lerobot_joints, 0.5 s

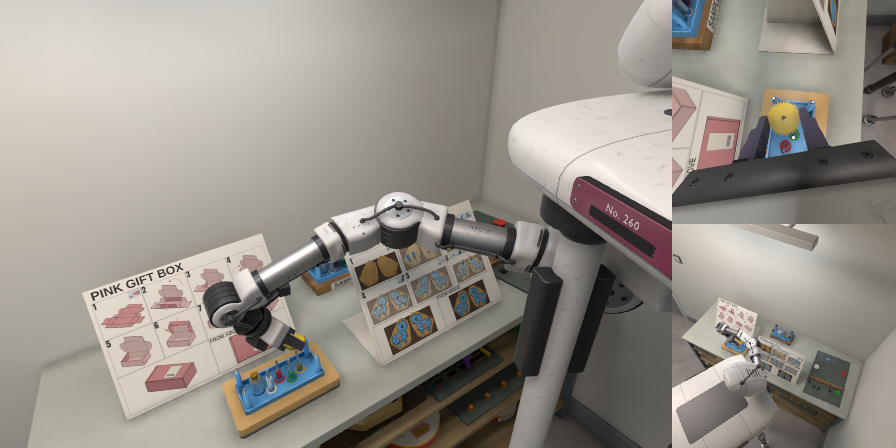R joints -62 103 -116 59 -77 107 157, 354 574 122, 39 -40 -83, -69 -72 2, 41. Torso joints 661. Base. Camera -270 436 730, 89 2 -46, -3 -100 -9
{"j1.pos": -61.8, "j2.pos": 102.7, "j3.pos": -116.4, "j4.pos": 58.5, "j5.pos": -76.7, "j6.pos": 107.1, "j7.pos": 157.2, "grip.pos": 38, "t1.pos": 660.6, "forward.pos": 0.0, "left.pos": 0.0, "turn_left.pos": 0.0}

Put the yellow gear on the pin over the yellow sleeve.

{"j1.pos": -62.2, "j2.pos": 101.8, "j3.pos": -116.7, "j4.pos": 58.0, "j5.pos": -77.1, "j6.pos": 106.5, "j7.pos": 157.2, "grip.pos": 29, "t1.pos": 660.7, "forward.pos": 0.0, "left.pos": 0.0, "turn_left.pos": 0.0}
